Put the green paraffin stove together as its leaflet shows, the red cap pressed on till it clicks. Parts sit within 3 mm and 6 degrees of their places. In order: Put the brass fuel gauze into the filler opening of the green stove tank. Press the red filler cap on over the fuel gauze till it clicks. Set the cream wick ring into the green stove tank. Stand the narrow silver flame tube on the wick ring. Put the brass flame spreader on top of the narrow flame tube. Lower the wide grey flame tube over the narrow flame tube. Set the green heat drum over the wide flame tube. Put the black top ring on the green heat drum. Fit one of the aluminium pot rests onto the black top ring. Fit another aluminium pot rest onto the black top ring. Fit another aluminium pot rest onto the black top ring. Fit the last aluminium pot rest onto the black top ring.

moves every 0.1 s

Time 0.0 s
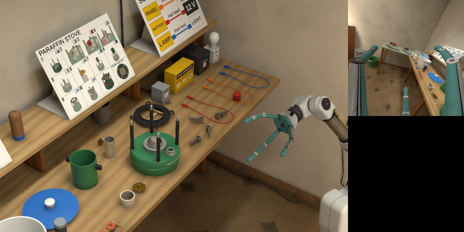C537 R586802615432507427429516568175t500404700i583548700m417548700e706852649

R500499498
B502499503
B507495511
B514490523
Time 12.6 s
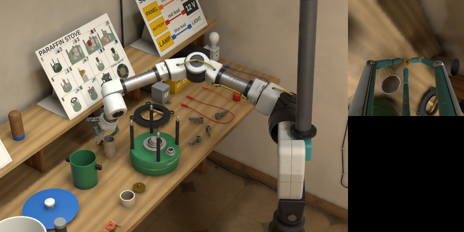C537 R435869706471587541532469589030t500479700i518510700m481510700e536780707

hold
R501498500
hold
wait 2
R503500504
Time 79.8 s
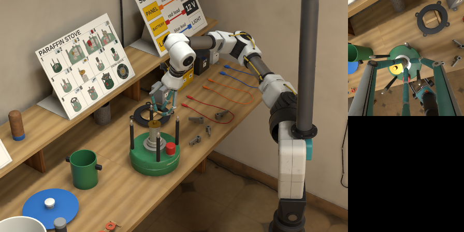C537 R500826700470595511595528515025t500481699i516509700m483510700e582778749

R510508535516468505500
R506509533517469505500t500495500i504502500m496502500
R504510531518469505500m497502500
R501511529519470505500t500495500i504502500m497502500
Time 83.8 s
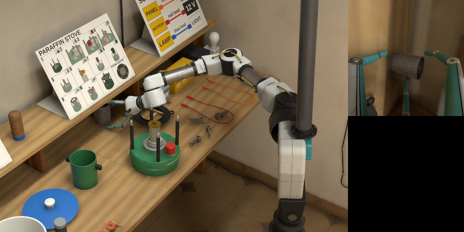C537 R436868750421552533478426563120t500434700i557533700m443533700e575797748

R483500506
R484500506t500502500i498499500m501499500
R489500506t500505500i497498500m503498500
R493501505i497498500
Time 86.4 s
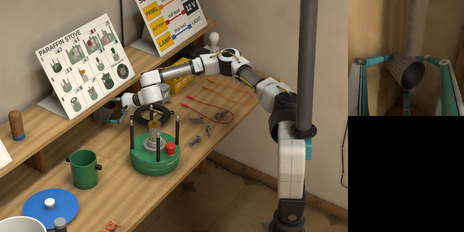C537 R432866753421552533478426563075t500452699i530519698m459526700e573797747

R521495488
R528499486e518499509
R534501488i500499500m508487498e523499511
R537499492
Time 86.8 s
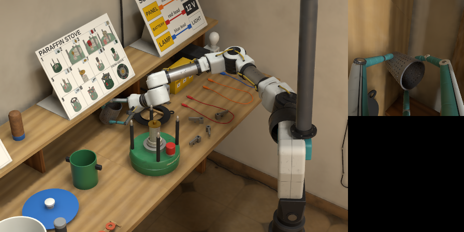C537 R441865749421552533478426563075t500451699i530518698m459525699e580796750

R537494496
R536490499i496497499m509489498
R536486501
R535484502i498499500m509489499
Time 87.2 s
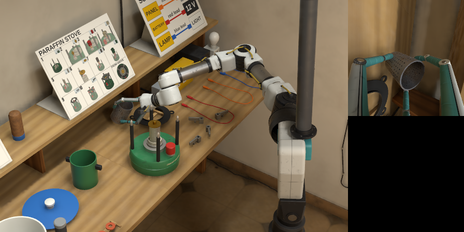C537 R454862748421552533478426563075t500451699i529517698m458525699e591796754

R535484501
R536485499
R536488495
R536489492
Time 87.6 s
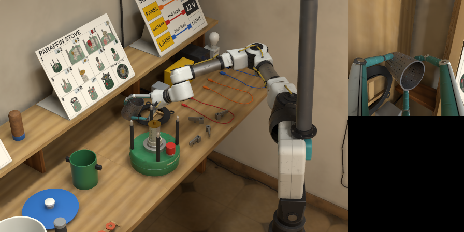C537 R465858749421552533478426563075t500451699i529518698m457525699e604796757

R533490489
R528491489
R518493492
R509496496
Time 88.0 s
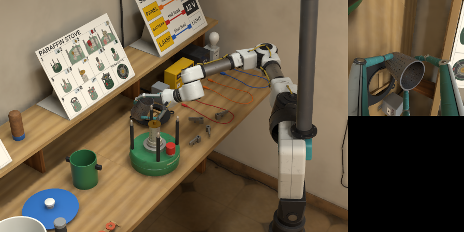C537 R476855746421552533478426563075t500451699i529518698m457525699e613796758

hold
hold
Ri500499500m509488499
R502498497
R504496489
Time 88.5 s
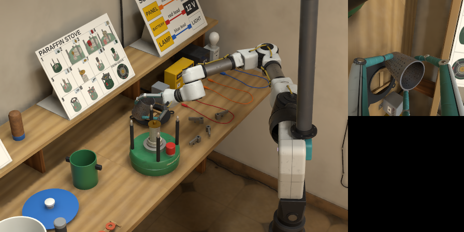C537 R477855745421552533478426563075t500451699i530517698m457524699e613796758

R508493479
R511489471i497498499m511489498
R513486468
R515482469t500509500i499500500m510488499
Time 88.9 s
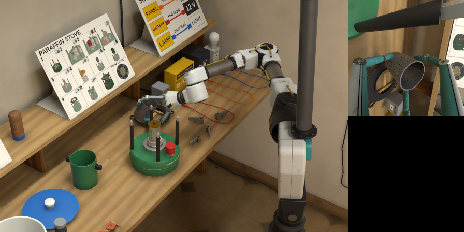C537 R480852737421552533478426563075t500451699i529517698m457524699e613796758

R517478471499500499500
R523469474498500495500e507491501
R529459476496500490500
R533450475495500486500
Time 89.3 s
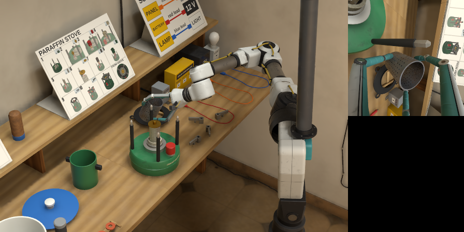C537 R488843728424556532475428565075t500451699i529517698m457524699e614793758

R534448472494500483500
R530447465493500481500
R524449459493500481500
R513453451494500482500i500499499m510490498
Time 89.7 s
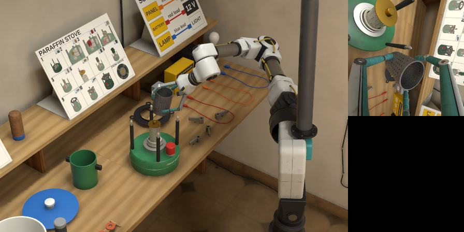C537 R499826717437573527461440570075t500451699i529517698m457524699e608786757

R502459445495500485500e446462484
R490467441
R481474441
R477482447
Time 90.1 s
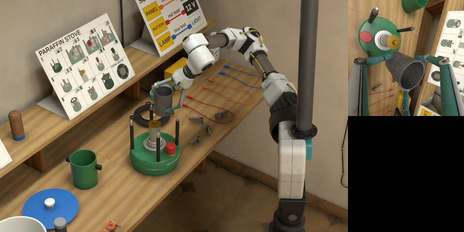C537 R499816701447581524454449572075t500451699i530516698m457524699e588773750

R477488456
R483494470
R490498482
R496502491
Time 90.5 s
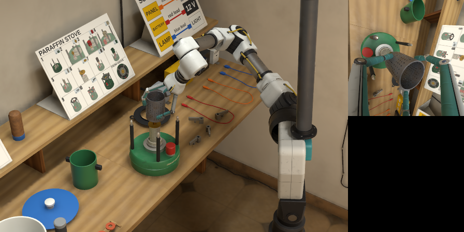C537 R492813686448582524454449573075t500451699i530516698m457524699e575768742

R499505496
R501507498
R501506499
R501504499
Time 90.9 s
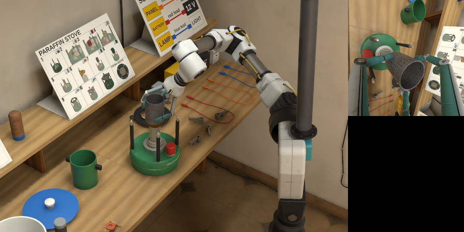C537 R491815685448582524454449573075t500451699i530516698m457524699e574769742

hold
hold
hold
R501508499500500499500
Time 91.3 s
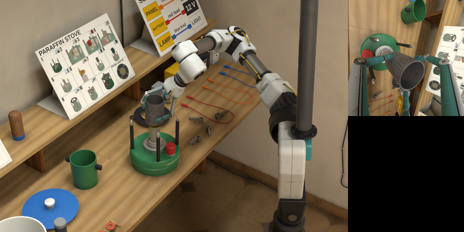C537 R491816685448582524454449573075t500451699i530516698m457524699e574769743

R501518499499500497500e502507504
R501530499e501511504
R501535499e502513505
R502539499
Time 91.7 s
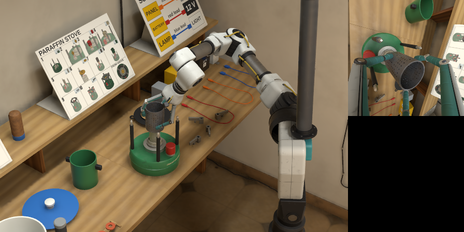C537 R491827685450583523453451573075t500451699i530516698m457524699e574772743

R501539499
R501537499
R501533498
R501524498
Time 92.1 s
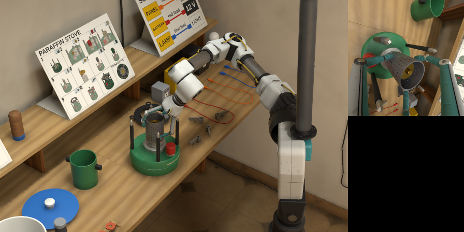C537 R491840685450583523453451573075t500451699i530516698m457524699e573777744

R501515498
hold
R502502499
hold
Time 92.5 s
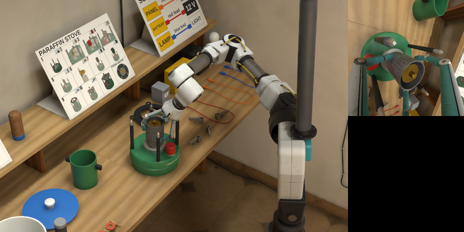C537 R491843685450583523453451573075t500451699i530516698m457524699e573779744

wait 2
R501498500
R500499501501500501500
R500501501
R501505499
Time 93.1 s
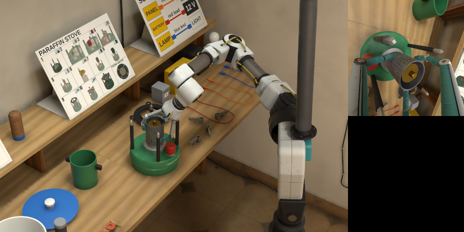C537 R491843686449583523453450573075t500451699i530516698m457524699e573779745

R501507499
R501508499
R501506499
hold
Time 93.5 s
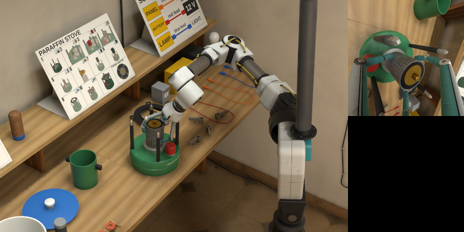C537 R491846686449583524453450573075t500451699i530516698m457524699e573781745

hold
R501499498
hold
Rt500507499i499499500m507492499
Rt500502500i499500500m502497500
Rt500499500i501500500m499500500
Rt500498500i501501500m499500500
Rt500498500i502501500m499500500
Rt500497500i503502500m498501500
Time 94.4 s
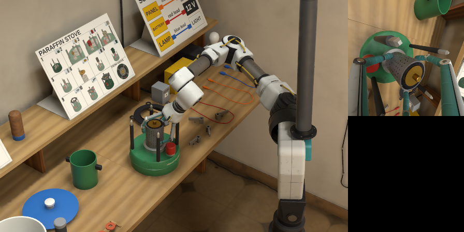C537 R491846686449583524453450573079t500449699i531518698m455526699e573781745

Rt500495500i507504500m495502500
Ri512507501m496502500
Rt500499500i512507501m499501500
Rt500502500i508505501m502499500
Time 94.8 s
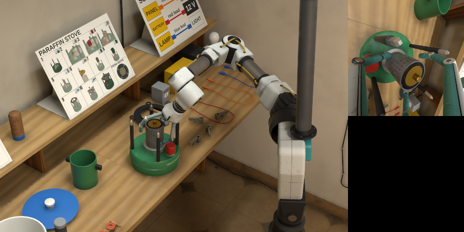C537 R491846686449583524453450573094t500445699i543524699m452528699e573781745

R501497499
R501488499
R501478499t500499500
R504472499
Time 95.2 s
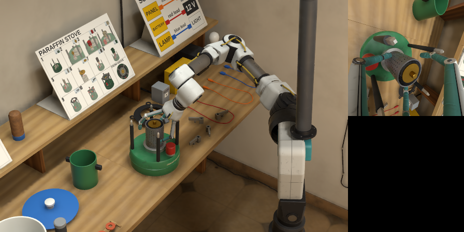C537 R491843686449583524453450573094t500447699i546526699m454527699e573780745

R507470499t500498500i502502500m498501500e508489502
R510467498t500497500i503502500m497502500e509486501
R508462497t500498500m498501500
R492460494t500494500i506503500m494503500
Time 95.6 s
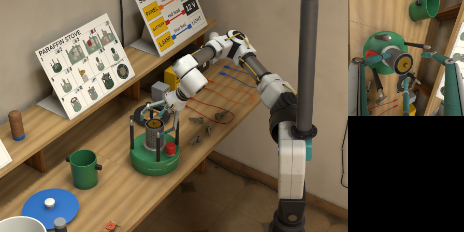C537 R493831686449583524453450573100t500443699i549528699m451528699e575775745

R472461491t500498500i502501500m498501500
R453469488499502500500t500494500i506503500m494503500
R444479486498504500500t500498500i502501500m498501500
R439489484495510500500t500493500i506504500m494504500
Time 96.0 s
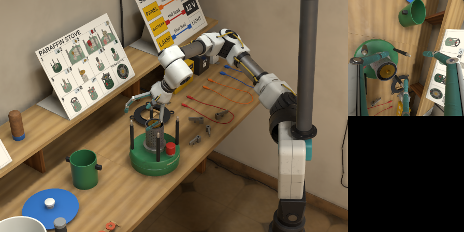C537 R477821682450584524455452575112t500438699i554531699m446531699e566770738

R437496482492516501500t500491500i507504500m493505500
R437502479489522502500e455501459
R439508477487526502500t500497500m497502500e456503456
R441513475486530502500
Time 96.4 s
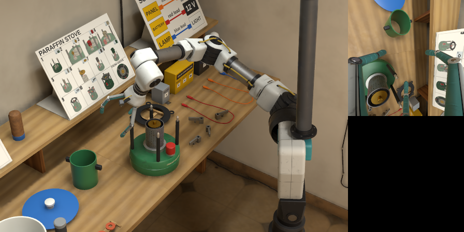C537 R458822676456586525473461588127t500429699i560535699m439535699e550769723

R444519473486532502500
R446524470487532502500
R449528469488532503500
R453530468490530503500
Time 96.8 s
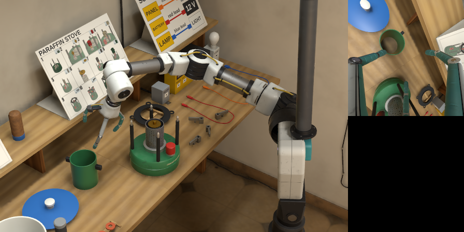C537 R437831665466591525515478596128t500429699i560535699m439535699e535774702

R458531468492527503500
R466529472494521502500
R474525477496515502500
R484519485498508502500
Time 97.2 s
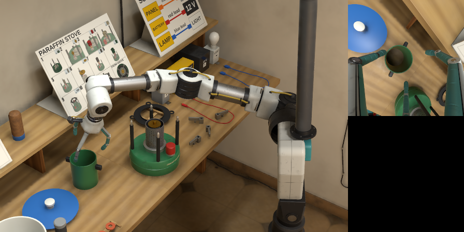C537 R425842656472592526538485591128t500429699i560535699m439535699e526780679

R492513492499504502500
R498507497
hold
hold
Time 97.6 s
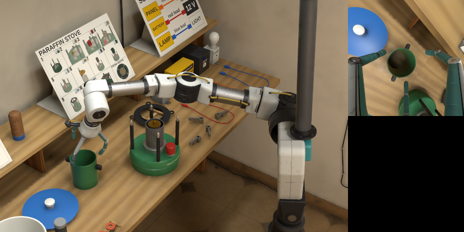C537 R424844655472592526541486590128t500429699i560535699m439535699e525782675

hold
R502506499
R502514499t500501500m500499500
R502521499
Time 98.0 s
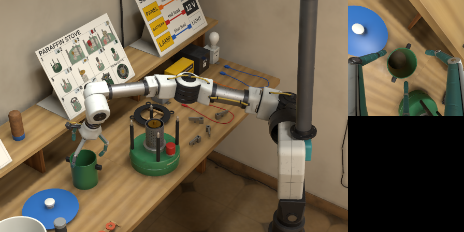C537 R424848655471592526540487590127t500430699i560535699m439535699e525783676

R501523499i499500500m501499500
R502524499
R502523499t500501500
R502523499
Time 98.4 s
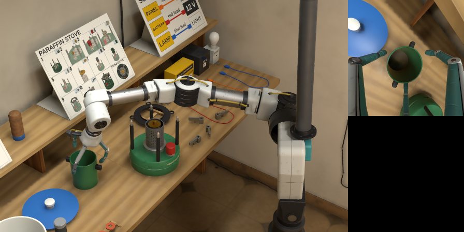C537 R424855655471592527540486590126t500430699i560535699m440534699e525788677

R501522499
R501514499
R501506499
hold
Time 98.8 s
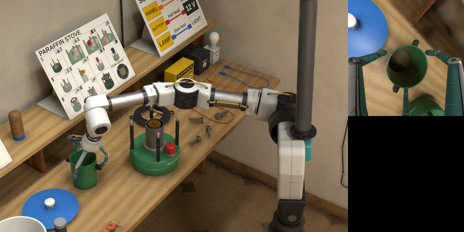C537 R424861655471592527540487590125t500431699i560535699m440534699e524791677

Rt500504500i497498500m503498500
Rt500506500i495497500m505497500
Rt500506500i495497500m505497500
Rt500506500i495497500m505497500
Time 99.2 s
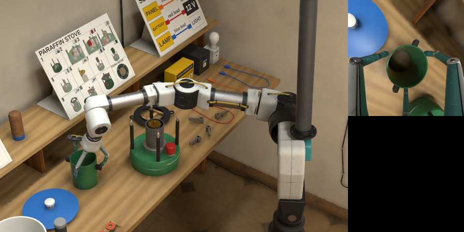C537 R424861655471592526540487590115t500437699i555532699m444532699e524791677

Rt500506500i495497500m505497500
Rt500506500i495497500m505497500
Rt500501500i495497500m501500500
Rt500502500i498499500m502499500
Rt500510500i489493500m512493500
Rt500518499i480488499m522487499
R502497499t500523498i473484497m528484497
R502489499
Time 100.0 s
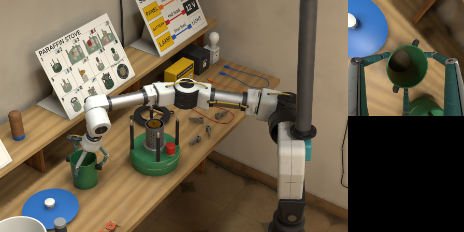C537 R424861655472592526540487590103t500443699i549529699m449530699e524791677

R501480499m527483497
R501476499t500521499
R502480498m527482497
R502487498
